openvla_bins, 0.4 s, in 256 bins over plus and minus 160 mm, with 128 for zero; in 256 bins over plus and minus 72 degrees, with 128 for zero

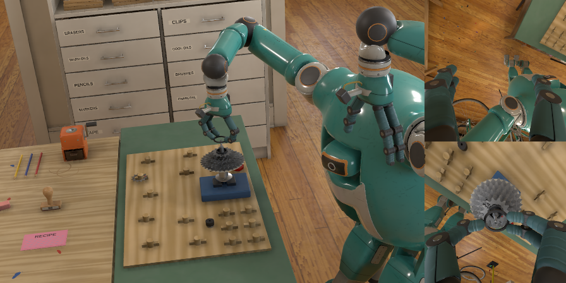R 26 -4 1923, 8 88 46, -73 -27 63, 33, tips 0 -25 129, 12 25 130, -12 25 131. L 313 -2 1277, 7 88 47, -42 -40 81, 126, tips 0 75 145, 12 -74 147, -12 -74 147. Base. Camera 1092, -7 -88 -47

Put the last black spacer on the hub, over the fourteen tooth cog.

130 148 137 128 128 128 38 128 128 128 128 128 128 128 128 128 128 128 128 128 128 128 255 128 128 128 128 128 128 128 128 128 128 128 128
